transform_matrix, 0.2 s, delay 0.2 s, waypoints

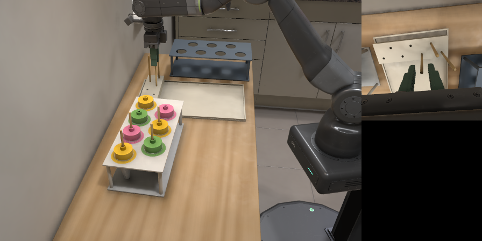R 607 -384 143, 0 0 -100, -29 -96 0, 24. Base. Camera 695 778 737, -12 -79 -60, -99 16 -1
matrix: 0.957 -0.291 0.005 0.607 -0.291 -0.957 0.002 -0.384 0.004 -0.004 -1.000 0.143; gripper: 0.024
base: 0.000 0.000 0.000

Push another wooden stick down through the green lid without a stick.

matrix: 0.958 -0.286 0.004 0.607 -0.286 -0.958 0.000 -0.383 0.003 -0.001 -1.000 0.136; gripper: 0.000
